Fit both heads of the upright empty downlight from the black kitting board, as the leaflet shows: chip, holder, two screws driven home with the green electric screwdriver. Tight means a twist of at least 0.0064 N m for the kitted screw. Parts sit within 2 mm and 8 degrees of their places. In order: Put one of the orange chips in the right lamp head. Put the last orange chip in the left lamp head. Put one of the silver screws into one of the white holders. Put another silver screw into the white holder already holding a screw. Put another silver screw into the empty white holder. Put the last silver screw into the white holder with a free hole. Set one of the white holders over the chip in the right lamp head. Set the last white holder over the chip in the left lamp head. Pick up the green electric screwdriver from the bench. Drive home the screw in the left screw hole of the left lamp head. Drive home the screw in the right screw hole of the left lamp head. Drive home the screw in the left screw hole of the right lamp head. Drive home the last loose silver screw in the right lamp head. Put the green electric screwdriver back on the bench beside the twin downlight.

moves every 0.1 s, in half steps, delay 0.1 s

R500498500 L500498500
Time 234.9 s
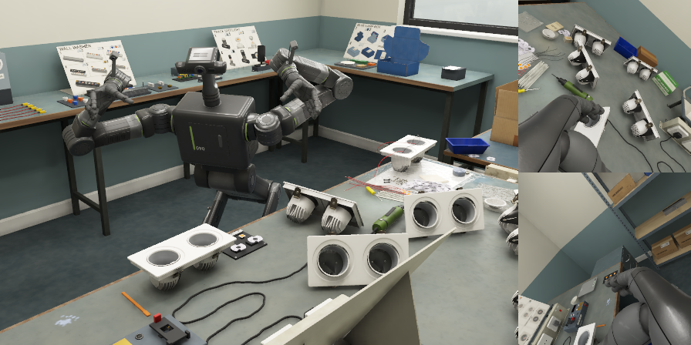C522 R387605653560521423421504439096t515488623i521606624m504606625r487607622l472604602e333656721 L534610674476544413406467510096t515512623i521394624m504394625r487393622l472396602e575612764

R501490504 L501492504e505496496
R502474506498500501500e516492491 L502478506498500501500e513484489
R503456510e526484490 L502460508e520462485
R502444508498500501500e532474490 L502446508498500501500e520444485
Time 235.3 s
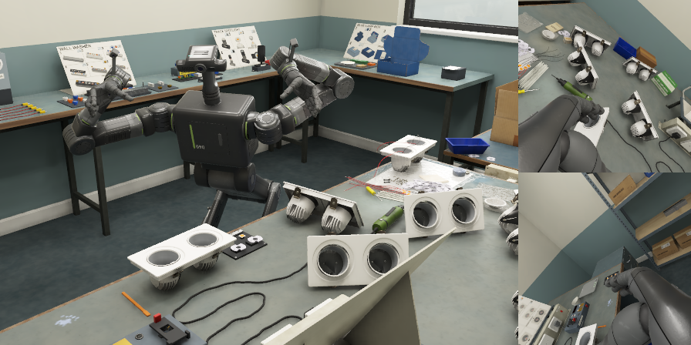C522 R387602654560521423421504439096t515488623i521606624m504606625r487607622l472604602e333655721 L534607675476543413406467510096t515512623i521394624m504394625r487393622l472396602e576611763

R502436506e533462492 L502438506e517432486
R498442501e530462495 L499442503e512432490
R497452499e525466500 L497450499e510436493
R497460497e522470503 L497458497e509440495
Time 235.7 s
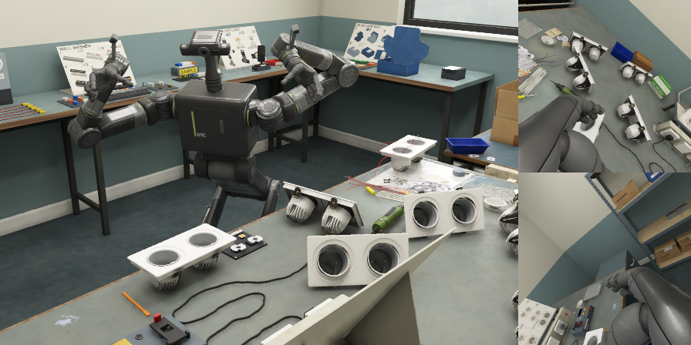C522 R387589655560521423421503439096t515488623i521606624m504606625r487607622l472604602e341647719 L534594676476543413406467510096t515512623i521394624m504394625r487393622l472396602e580596761

R499462496e522472503 L499460496e509442495
R499460496e527472500 L499458496e510440493
R499468496502500499500e530480501 L499464496502500499500e511442488
R498480494e531492499 L496476495e510454486
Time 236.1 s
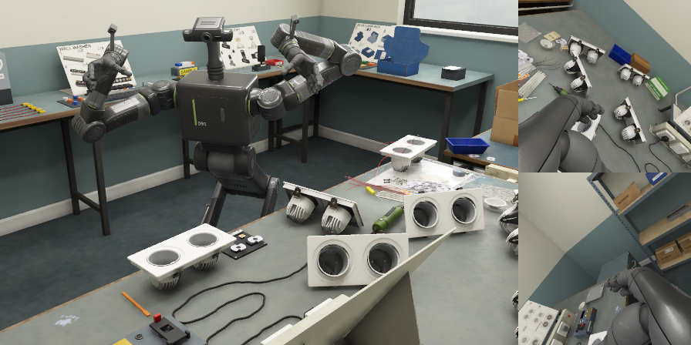C522 R387582654560521423421503439096t515488623i521606624m504606625r487607622l472604602e346642719 L534587675476543413406467510096t515512623i521394624m504394625r487393622l472396602e581585759

R496498493e522504495 L496494495e508478487
hold
hold
hold
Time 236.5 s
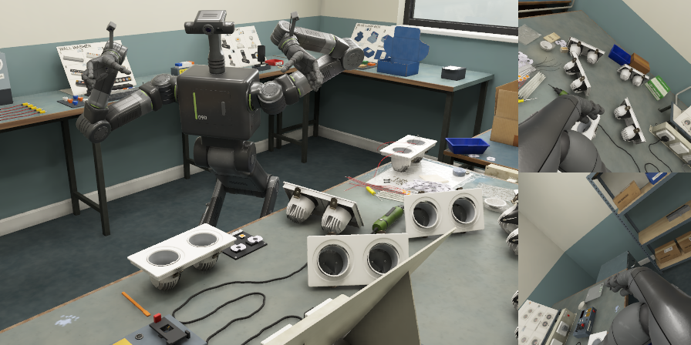C522 R387582653560521423421504439096t515488623i521606624m504606625r487607622l472604602e349643719 L534586675476544414406467510096t515512623i521394624m504394625r487393622l472396602e582582757

hold
hold
B501498502
R500498500 B504493507
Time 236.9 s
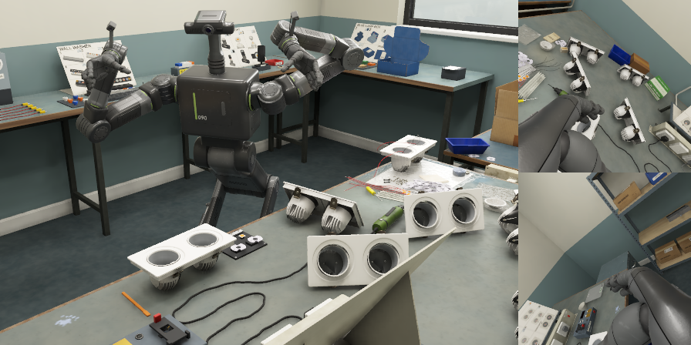C522 R387582653560521423421504439096t515488623i521606624m504606625r487607622l472604602e349643719 L534586675476544413406467510096t515512623i521394624m504394625r487393622l472396602e582582758

B508488513
B512483518
B516477523
B519472528
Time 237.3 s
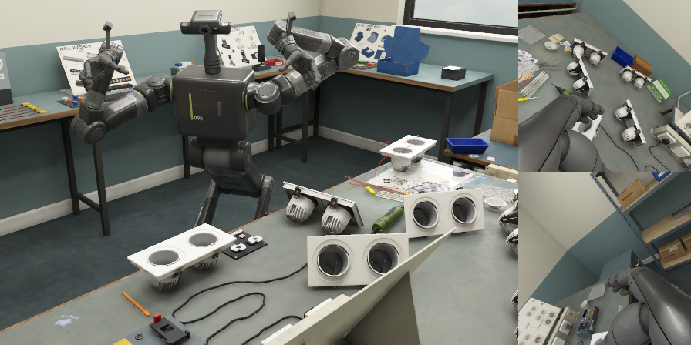C522 R386581649563521425423504436096t515488623i521606624m504606625r487607622l472604602e345643714 L532586676479544412406467506096t515512623i521394624m504394625r487393622l472396602e578582760

B522468533
B525464538
B528460543
L497498497 B532456547
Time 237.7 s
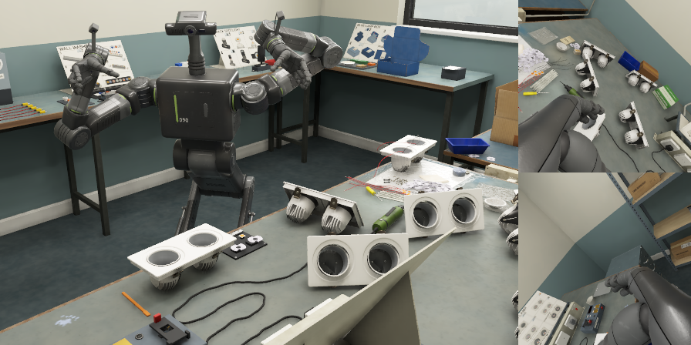C522 R382581636570521432430504429096t515488623i521606624m504606625r487607622l472604602e336643698 L525586678488544411406467497096t515512623i521394624m504394625r487393622l472396602e563582766

B535452551
B537449554
B539446557
B540444559
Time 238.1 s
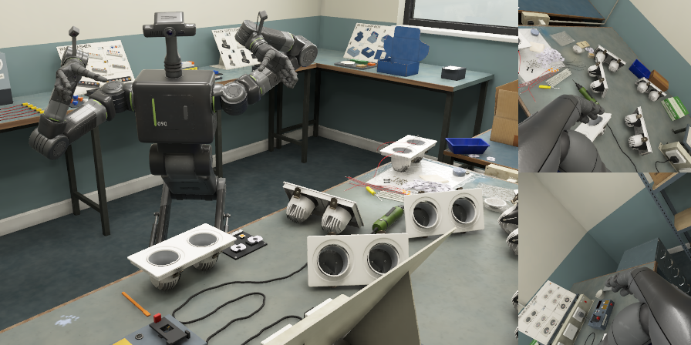C522 R379581617580521443441504419096t515488623i521606624m504606625r487607622l472604602e325643672 L514586680502544410407467482096t515512623i521394624m504394625r487393622l472396602e540582772

B542442562
B544441564
B545439565
B545439566
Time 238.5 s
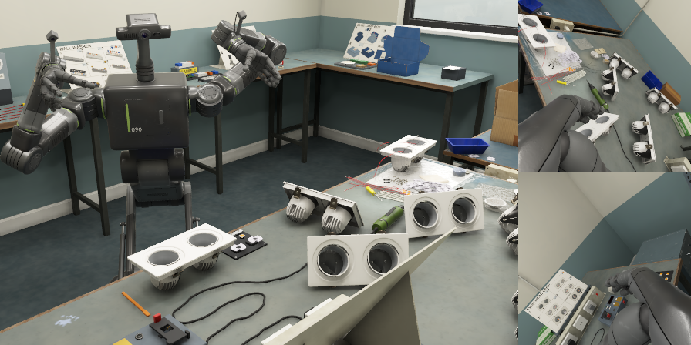C522 R380581591590521461459504409096t515488623i521606624m504606625r487607622l472604602e315643630 L499586680520544412413467464096t515512623i521394624m504394625r487393622l472396602e503582775

B546438566
B546438566
B545439565
B545440566
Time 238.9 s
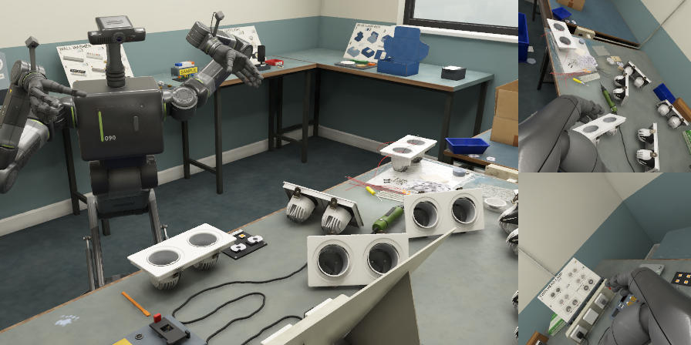C522 R384581570595521476475504403096t515488623i521606624m504606625r487607622l472604602e314643602 L487586677534544417420467450096t515512623i521394624m504394625r487393622l472396602e479582773

B544441564
B542443561
B540444559
B538447557
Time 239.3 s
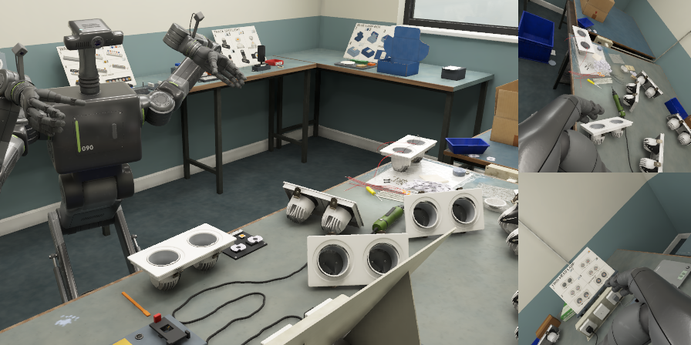C522 R394581548598521494493504400096t515488623i521606624m504606625r487607622l472604602e319643567 L475586672549544424430467436096t515512623i521394624m504394625r487393622l472396602e449582765

B536450553
B534453549
B530457545
B527461541
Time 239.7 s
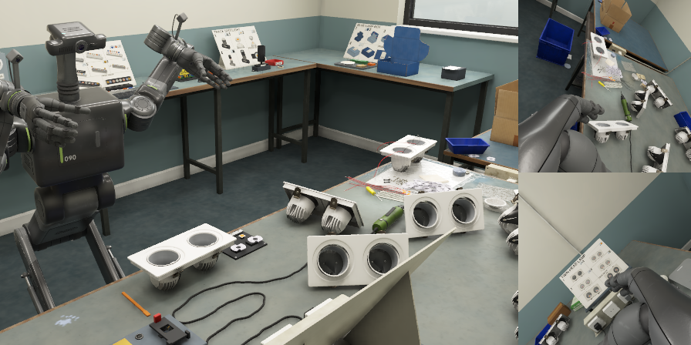C522 R404582531597521509508504400096t515488623i521606624m504606625r487607622l472604602e328643538 L466586666560544433441467426096t515512623i521394624m504394625r487393622l472396602e425582753

B524465537
B521470532
B518475527
B514480521
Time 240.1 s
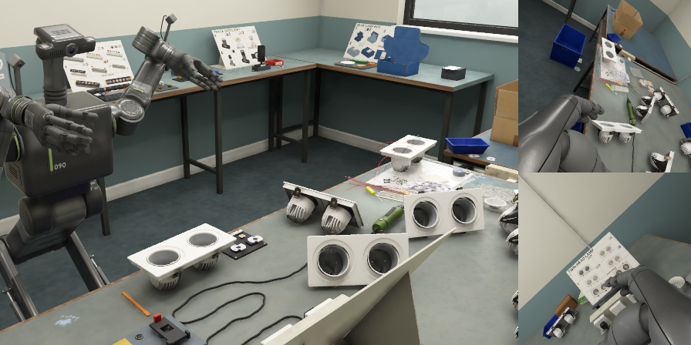C522 R413582521596521519518504402096t515488623i521606624m504606625r487607622l472604602e336643518 L460586661566544439449467420096t515512623i521394624m504394625r487393622l472396602e410582744

B511484516
B507489511
hold
hold
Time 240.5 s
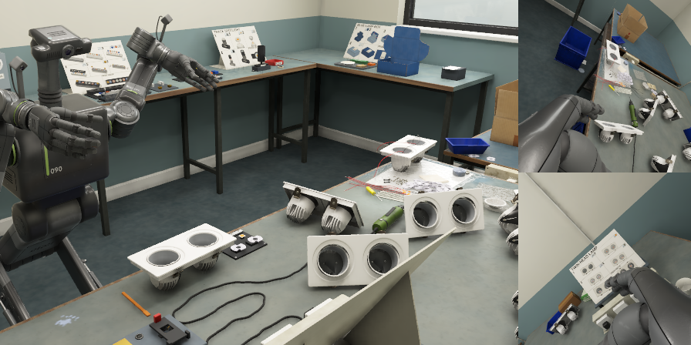C522 R417582516595521523523504403096t515488623i521606624m504606625r487607622l472604602e341643510 L458586659569544442452467418096t515512623i521394624m504394625r487393622l472396602e403582738

hold
hold
hold
hold
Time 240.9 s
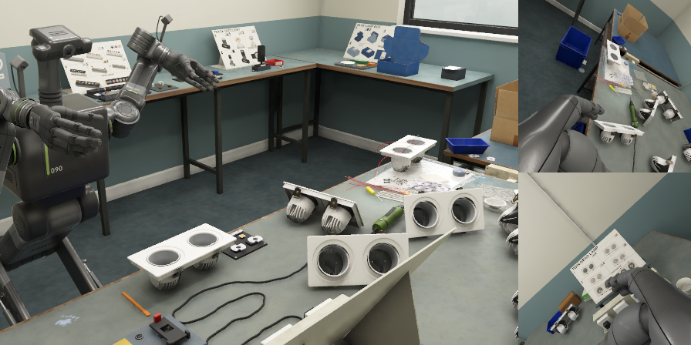C522 R417581517595521523523504403096t515488623i521606624m504606625r487607622l472604602e341643510 L458586660569544442452467418096t515512623i521394624m504394625r487393622l472396602e403582738

hold
Li499500500m500510500r500504501
Li497500500m500534493r500524499l501512505
Li495500500m501555471r501558481l505543504
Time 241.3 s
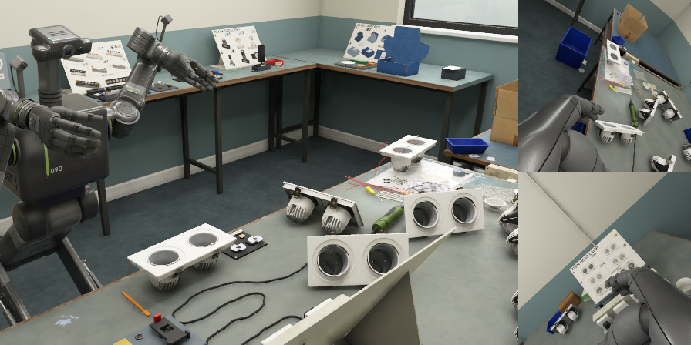C522 R417581517595521523523504403096t515488623i521606624m504606625r487607622l472604602e341643509 L458586660569544442452467418096t515512623i521394624m504400625r487396622l472396602e403582738

Li495500500m502549457r502559455l507563480
Lm502526462r503537450l505550456
Lm501508480l503522458
Lm500502493r501501489
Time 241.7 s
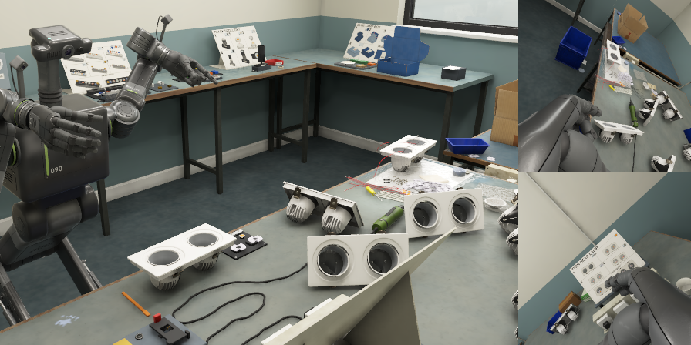C522 R417581517595521523523504403096t515488623i521606624m504606625r487607622l472604602e341643509 L458586660569544442452467418072t515512623i515395624m506456581r490460575l478463575e403582738

Lm500501494l500498493
Lm500500496r500500498l500499496
Lr500500496
hold
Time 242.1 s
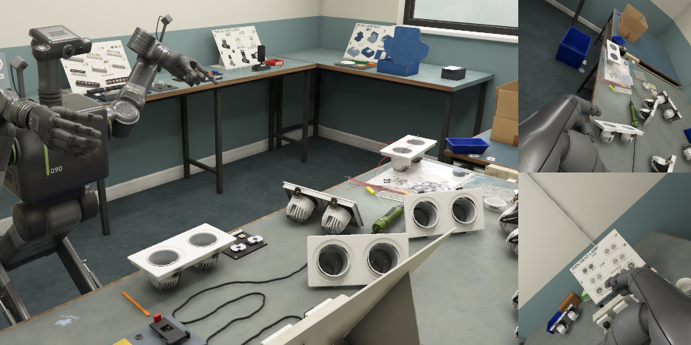C522 R417581517595521523523504403096t515488623i521606624m504606625r487607622l472604602e341643509 L458586660569544442452467418072t515512623i515395624m506457575r490460568l479461560e403582738

hold
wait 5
L501502496499502503500
L501510491496504508500
L501520485492508515500e511508503
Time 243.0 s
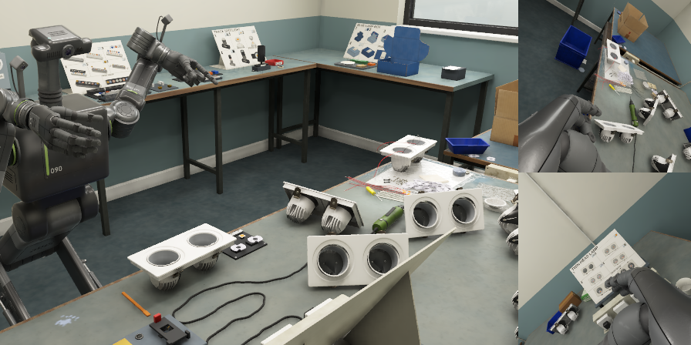C522 R417581517595521523523504403096t515488623i521606624m504606625r487607622l472604602e341643509 L458587659567544441452465419072t515512623i515395624m506457575r490460566l479461560e404582738

L501528477490514520500e511512503
L499534469485518526500e518516505
L496540461483520533500e527520504
L492542454479524538500e530522503
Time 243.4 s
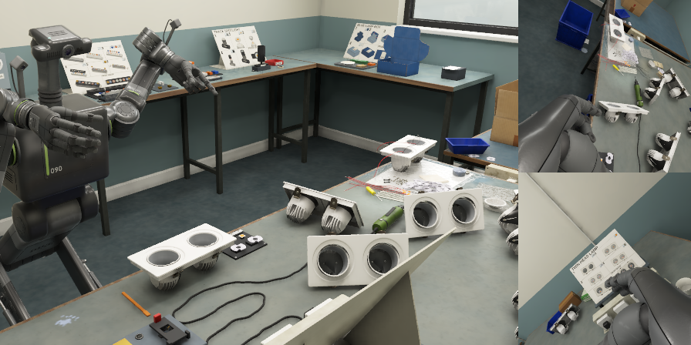C522 R417581517595521523523504403096t515488623i521606624m504606625r487607622l472604602e341643509 L458592654555548432451453427072t515512623i515395624m506457575r490460566l479461560e406584739

L487544445472528545500e535530504
L481538439465530549500e539534504
L473534435462532552500e545538503
L467522431457532556500e546540500
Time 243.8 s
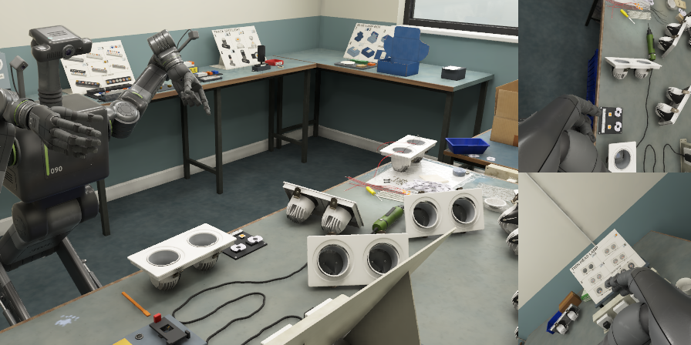C522 R417581517595521523523504403096t515488623i521606624m504606625r487607622l472604602e341643509 L454601643526545415458426448072t515512623i515395624m506457575r490460566l479461560e412589739

L464512425450532562500e551544494
L467496422447530565500e556546491
L472480425442526569500e558550486
L481464428440522574500e560552483
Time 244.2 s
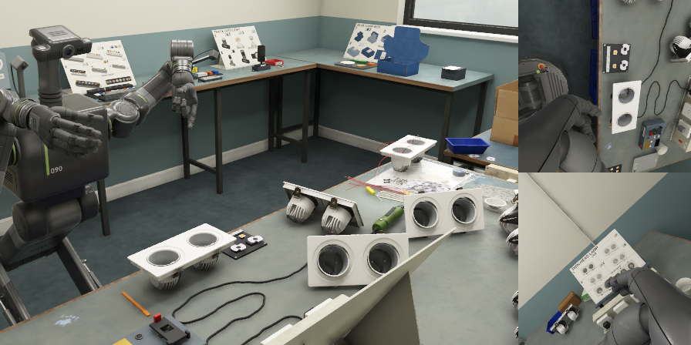C522 R417581517595521523523504403096t515488623i521606624m504606625r487607622l472604602e341643509 L446601628493518402487402483072t515512623i515395624m506457575r490460566l479461560e422597739

L496452434438518581500e560554479
L518446438439512585500
L544448440442504588500
L569458438447496592500
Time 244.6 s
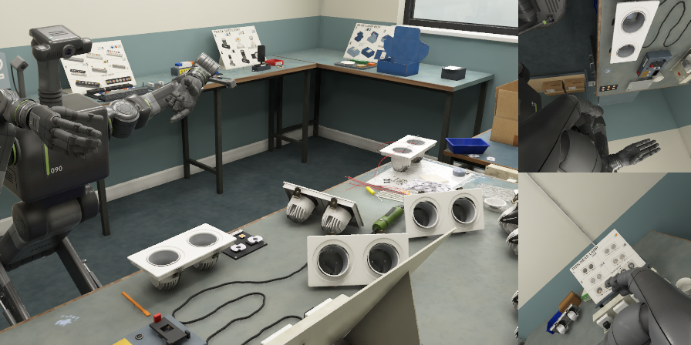C522 R417581517595521523523504403096t515488623i521606624m504606625r487607622l472604602e341643509 L447591616487470405541412522072t515512623i515394624m506457575r490460566l479461560e434608735

L591476437456490598500
L611504433464484599500
L624538427476478602500e558556444
L632574420488474602500e554550439
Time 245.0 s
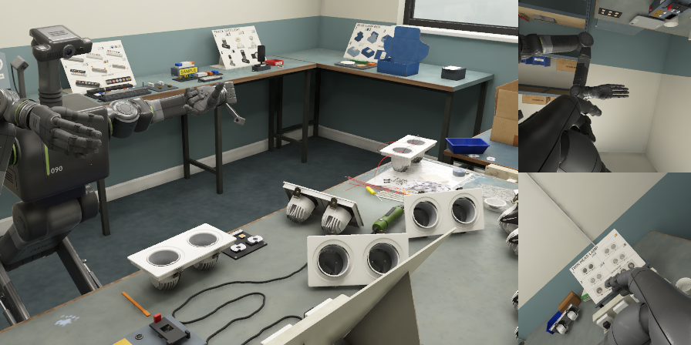C522 R417582517595521523522504403096t515488623i521606624m504606625r487607622l472604602e341643509 L467587603523447418581464546072t515512623i515394624m506457575r490460566l479461560e446619726

L631606416502470600500e549542436
L621630419516466596500e543536438
L612650431527462592500e538532440
L600652451536460581500
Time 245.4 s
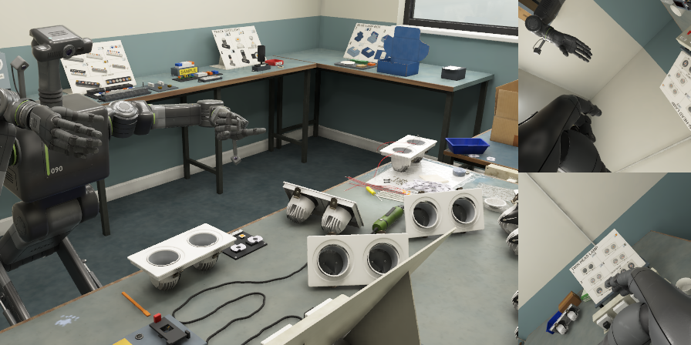C522 R417582517595521523522504403096t515488623i521606624m504606625r487607622l472604602e341643509 L494610588566481427576517563072t515512623i515394624m506457575r490460566l479461560e456628713

L586642475544460572500e523514455
L569616499547464561500e519508460
L550598518547470556500e514500472
L534576533545476549500e512498477
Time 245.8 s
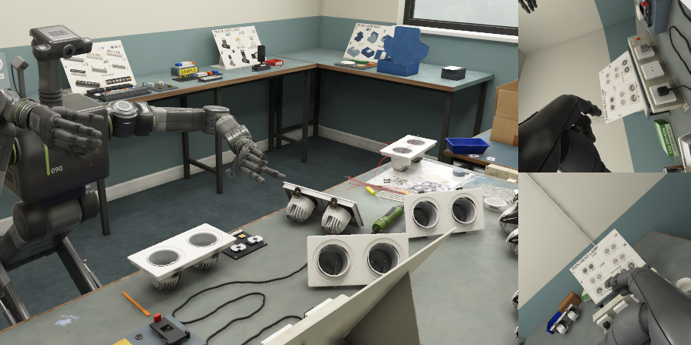C522 R417582517595521523523504403096t515488623i521606624m504606625r487607622l472604602e341643510 L511639584578535448546524585072t515512623i515394624m506457575r490460566l479461560e461631704

L520560542544484547500e509494482
L502544546544490545500e508492485
L485534547541496544500e508490485
L473524546537502543500e506492487
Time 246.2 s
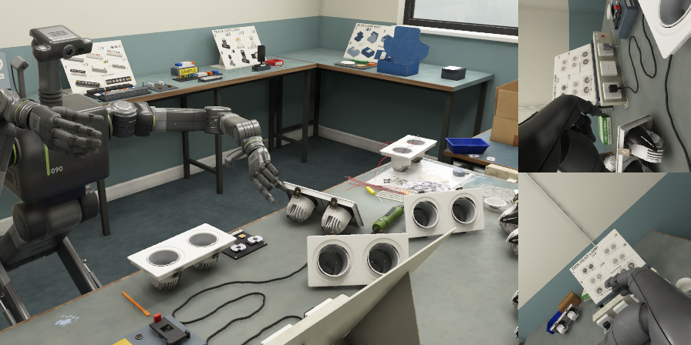C522 R417582517595521523523504403096t515488623i521606624m504606625r487607622l472604602e341643509 L514653593566570471532509594072t515512623i515394624m506457575r490460566l479461560e463630700

L462516546534508542500
L455506542531514538500
L448498542529518537500
L446490540524520536500
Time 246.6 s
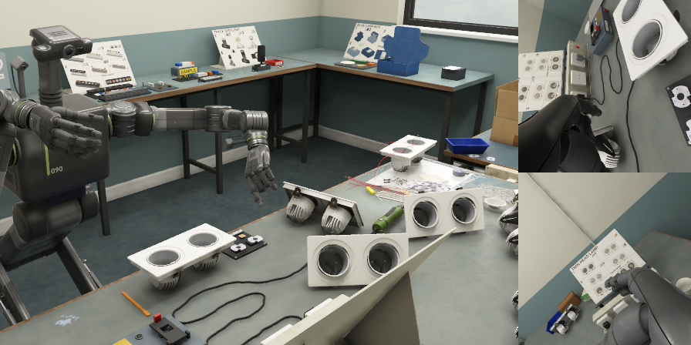C522 R417582517595521523523504403096t515488623i521606624m504606625r487607622l472604602e341643509 L506657602543589485537497593072t515512623i515394624m506457575r490460566l479461560e464629698

L445484538521522533500
L448478535518524530500
L452476534515524527500
L456474533512524525500
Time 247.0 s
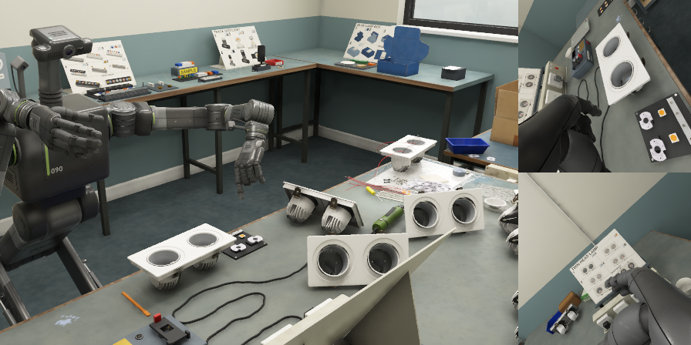C522 R417582517595521523523504403096t515488623i521606624m504606625r487607622l472604602e341643509 L495654610521598493552495585072t515512623i515394624m506457575r490460566l479461560e465627697

L460474532509522522500
L465474528508520518500
L472476524507518515500
L477478520506516513500
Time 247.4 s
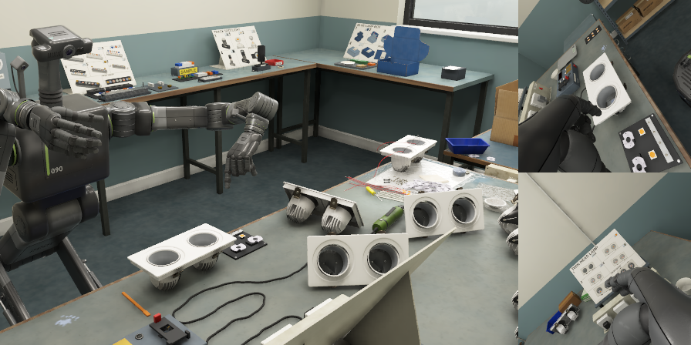C522 R417582517595521523523504403096t515488623i521606624m504606625r487607622l472604602e341643509 L487649616505600498566499576072t515512623i515394624m506457575r490460566l479461560e466626695

L480482515503512510500
L485488511502508508500
L490492507
L495496504501502502500
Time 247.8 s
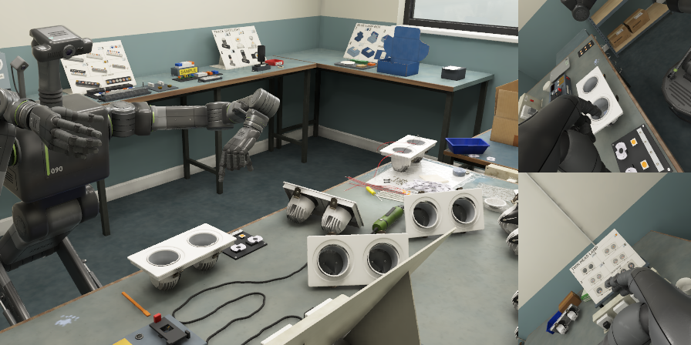C522 R417582517595521523523504403096t515488623i521606624m504606625r487607622l472604602e341643509 L484647619499600499570501571072t515512623i515394624m506457575r490460566l479461560e466625695

hold
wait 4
L496494499
hold
hold
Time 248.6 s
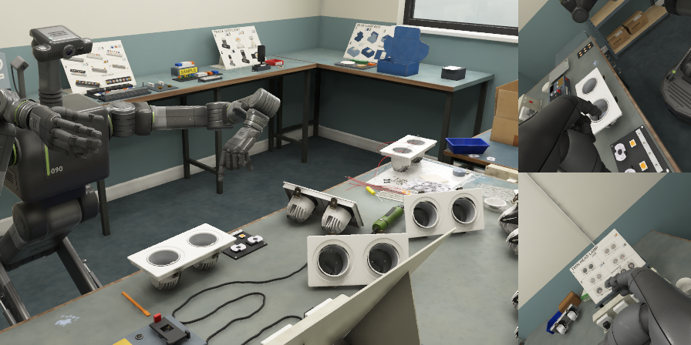C522 R417582517595521523523504403096t515488623i521606624m504606625r487607622l472604602e341643509 L484647619499600499570501571072t515512623i515394624m506457575r490460566l479461560e466625695

hold
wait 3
L496504501t500498501i500508502
L496510501t500493502i500513502
L498522501t500488501i500516501
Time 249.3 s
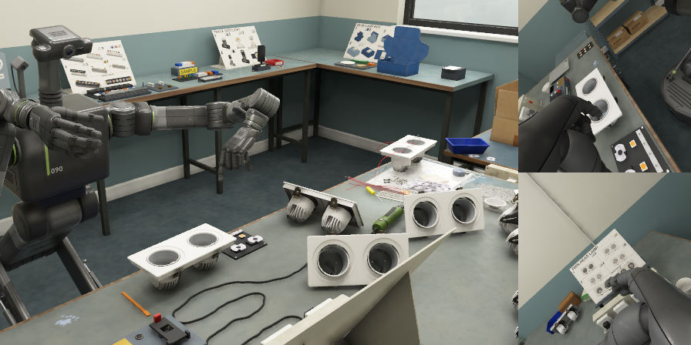C522 R417582517595521523523504403096t515488623i521606624m504606625r487607622l472604602e341643509 L483647619499600499570501571069t515511623i515399625m506457575r490460566l479461560e466625695

L498532501t500487501i500512500
L498540501i500511500
L496544501i500512500
L497544499t500496499i500512500
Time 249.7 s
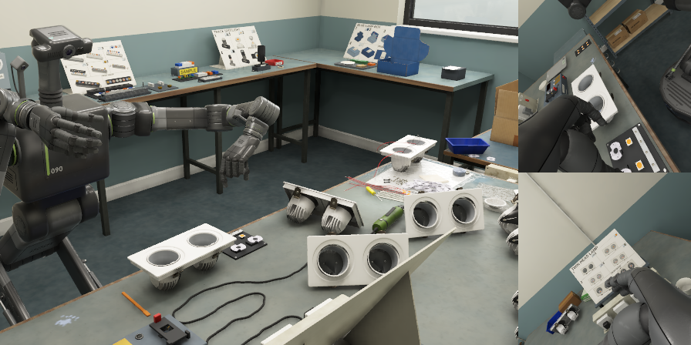C522 R417582517595521523523504403096t515488623i521606624m504606625r487607622l472604602e341643509 L483654619499600499570501571045t515497625i515416626m506457575r490460566l479461560e465627696

L497544499t500492499i500512500
L498542501t500491500i500512500
L498538501t500490500i500506500
L496532501t500489500i500505500
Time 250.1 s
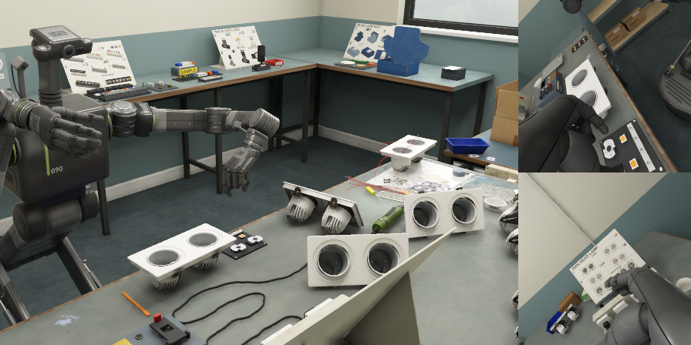C522 R417582517595521523523504403096t515488623i521606624m504606625r487607622l472604602e341643509 L483663619499600499570501571030t515489625i515431626m506457575r490460566l479461560e464630697

L496528501t500490500
L498526501t500489500
L498526501t500496499i500506498m500500499l500500499
L497524499t501485496i502517495m500500497r500499498l500499498
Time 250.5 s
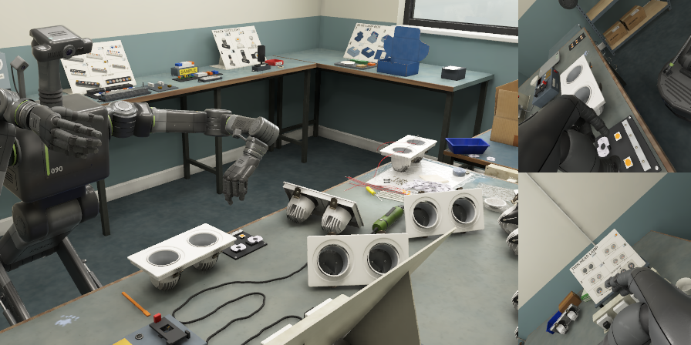C522 R417582517595521523523504403096t515488623i521606624m504606625r487607622l472604602e341643509 L483669619499600499570501571016t515476625i515434626m506457575r490460566l479461560e464632698

L497524499t500496500i500499500m500499500r500499500l501500500
L498522501t501492499i501504499m500500499r500500499l501500500e500500500
L498522501t499503502i498490503m500500502r500500501l500500501
L498514501i499494501
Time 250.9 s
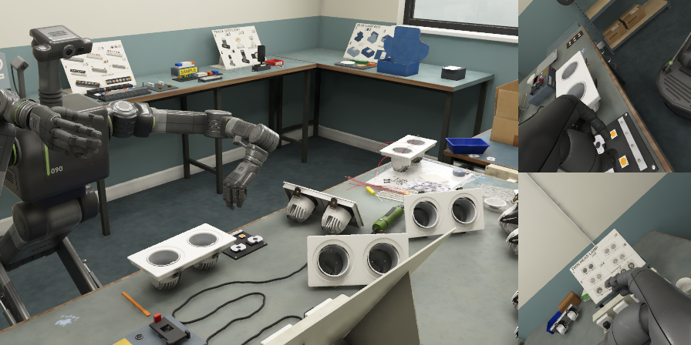C522 R417582517595521523523504403096t515488623i521606624m504606625r487607622l472604602e341643509 L483675619499600499570501571004t516468623i516441624m506456573r490460565l479461559e463633699

L497510499t499504501m500500501
hold
hold
L498498501
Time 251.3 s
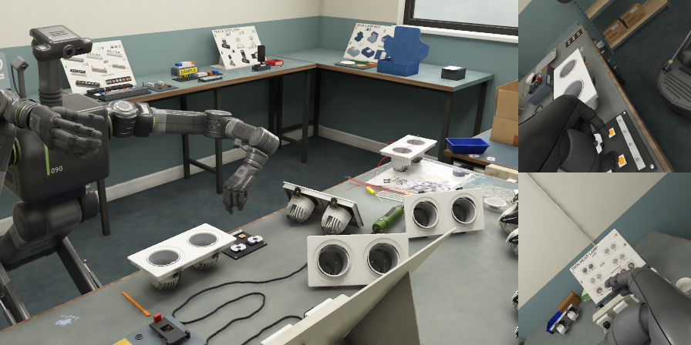C522 R417582517595521523523504403096t515488623i521606624m504606625r487607622l472604602e341643509 L483677619499600499570501571011t515472624i515435625m506456574r490459566l479461560e463634699

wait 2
L501504497
L506514492
L514530485500502500500
L519542481
L518546484
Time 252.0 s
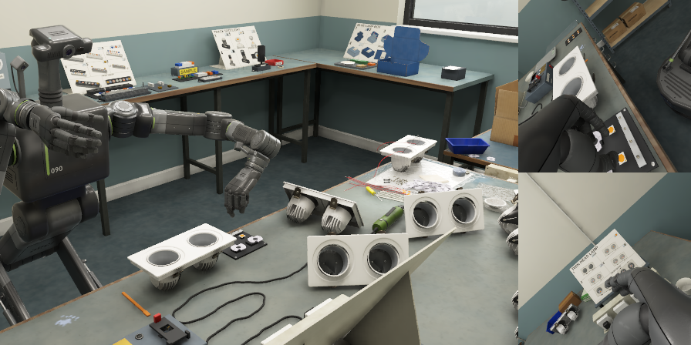C522 R417582517595521523523504403096t515488623i521606624m504606625r487607622l472604602e341643509 L485680618499600499571501571011t515472624i515435625m506456574r490459566l479461560e464635697

L512540490
L505528494
L499516498
L497506499
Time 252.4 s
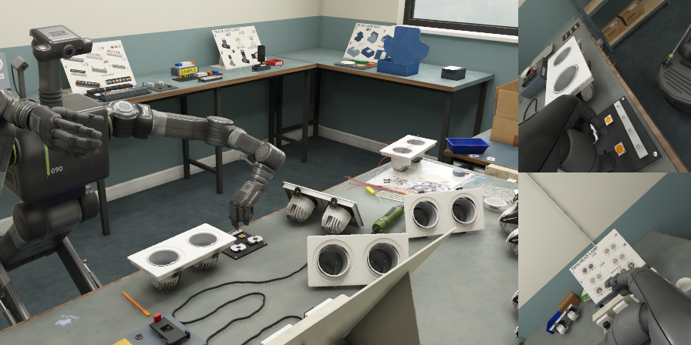C522 R417582517595521523523504403096t515488623i521606624m504606625r487607622l472604602e341643509 L488688615499600499571501570011t515472624i515435625m506456574r490459566l479461560e465638693

hold
hold
hold
L498508501
L500520500
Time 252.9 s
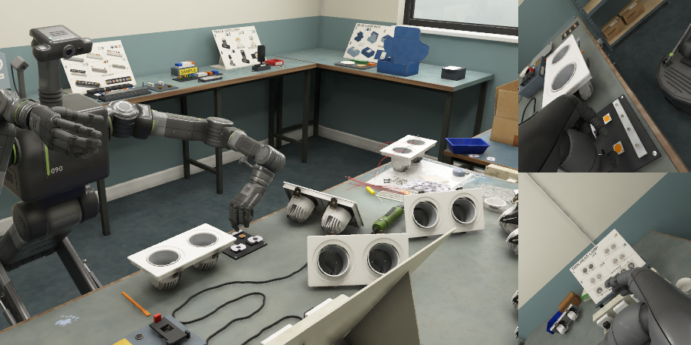C522 R417582517595521523523504403096t515488623i521606624m504606625r487607622l472604602e341643509 L488689615499600499571501570011t515472624i515435625m506456574r490459566l479461560e465639692

L500530500
L500530500
L498522501
L498514501
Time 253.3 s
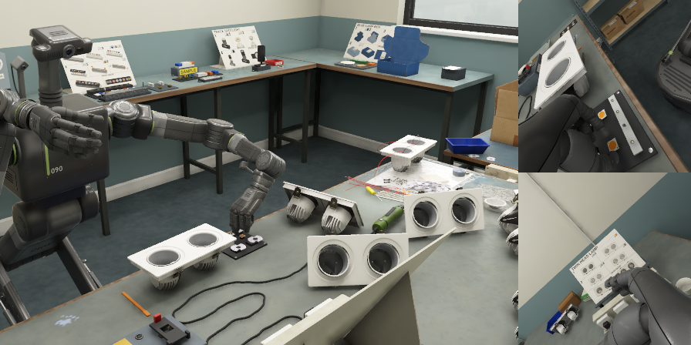C522 R417582517595521523523504403096t515488623i521606624m504606625r487607622l472604602e341643509 L488695615499600499571501571011t515472624i515435625m506456574r490459566l479461560e464641692

hold
hold
hold
Lt500494500i500504500
hold
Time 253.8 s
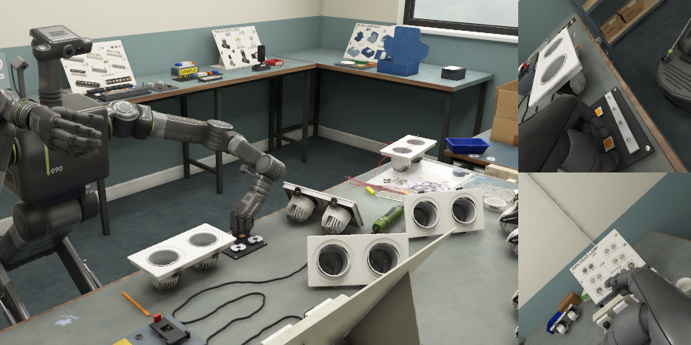C522 R417582517595521523523504403096t515488623i521606624m504606625r487607622l472604602e341643509 L488697615499600499571501570011t515472624i515435625m506456574r490459566l479461560e464642692

Lt500494500i500504500
Lt500495500i500504500
Lt500497499i500502499m500500499r500500499l500500499
Lm500500498r500500498l500500498
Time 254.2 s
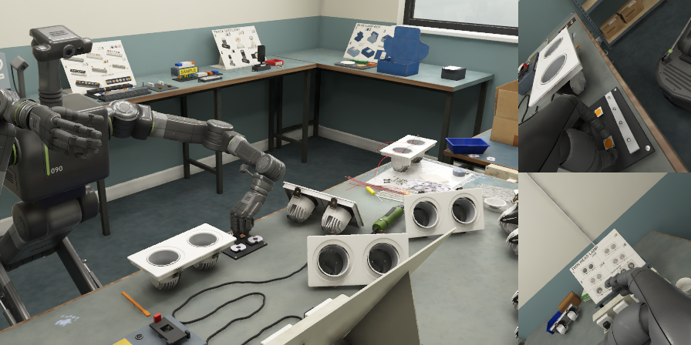C522 R417582517595521523523504403096t515488623i521606624m504606625r487607622l472604602e341643509 L488696615499600499571501570005t515467625i515438626m506456574r490459566l479461560e464642692

Lm500500497r500500497
Ll501500498
L498496501m500500498
L498492501
L498478501
